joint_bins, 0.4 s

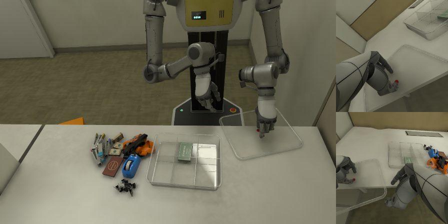R joints 22 10 -51 126 3 -105 93, 480 30 841, -5 48 -88, 91 -35 -24, 28, tips 14 20 134, 17 82 135, 7 47 80, -11 43 71. L joints 11 18 -26 117 -1 -86 36, 565 206 774, 2 0 -100, -100 -5 -2, 18, tips 15 -29 133, 16 -79 136, 7 -47 78, -11 -44 69. Torso joints 699. Camera 1240 -21 1546, -70 -15 -69, -11 99 -11

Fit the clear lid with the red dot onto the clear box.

128 128 128 128 128 128 128 70 128 128 128 128 128 128 128 128 128 128 128 128 124 128 127 133 126 127 128 58 128 128 128 128 128 128 128 128 128 128 128 128 128
